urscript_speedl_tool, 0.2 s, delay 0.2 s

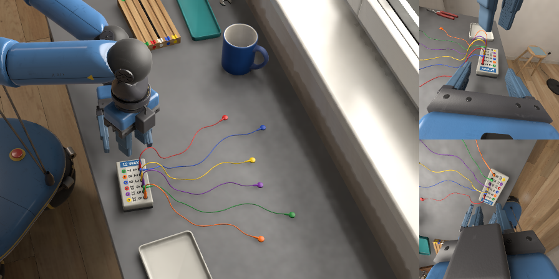R -85 1074 809, 0 100 0, -67 -1 -74, 32. L -102 1151 864, 20 37 -91, -98 0 -22, 77. Camera 1205, 5 79 61, 100 -6 0

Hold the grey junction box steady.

speedl(in_tool([0.000, 0.000, 0.000, 0.00, 0.00, 0.00]), a=5) # right
rq_move(169) # right
speedl(in_tool([-0.030, -0.002, 0.080, 0.00, 0.00, 0.00]), a=5) # left
rq_move(46) # left
